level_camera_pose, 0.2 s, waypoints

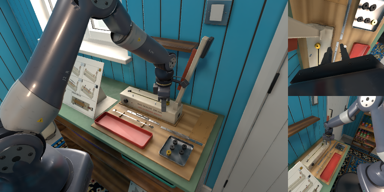R 61 480 572, 0 100 0, -11 0 -99, 28. Base. Camera 600, -3 59 81, 100 6 0
R515620393500600500489500401028 B500500500

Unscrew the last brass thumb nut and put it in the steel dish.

R516617400500600500443501418028
